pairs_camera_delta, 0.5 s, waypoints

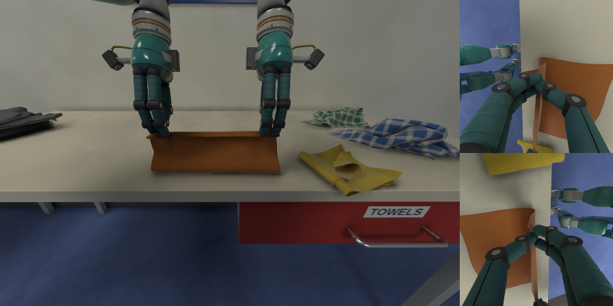R 73 -48 286, -1 98 17, 1 17 -98, 0, tips 0 -8 146, 12 4 148, -12 4 147. L -132 -47 289, 0 98 17, 0 -17 98, 0, tips 0 6 146, 12 1 145, -12 -5 148. Base. Head 0 26. Camera 976, 0 -90 -44

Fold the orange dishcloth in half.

R: position x=+0 y=-6 z=+54 rotation rx=-6.2 ry=+0.0 rz=-0.3 thumb thumb_x=+0 thumb_y=+11 thumb_z=-5 index index_x=+0 index_y=-10 index_z=-4 middle middle_x=+0 middle_y=-9 middle_z=-4 | L: position x=+0 y=-6 z=+52 rotation rx=-6.2 ry=-0.2 rz=+0.2 grip=+1 thumb thumb_x=+0 thumb_y=-10 thumb_z=-5 index index_x=+0 index_y=+4 index_z=-2 middle middle_x=+0 middle_y=+11 middle_z=-5 | base forward=+0 left=+0 turn_left=+0.0
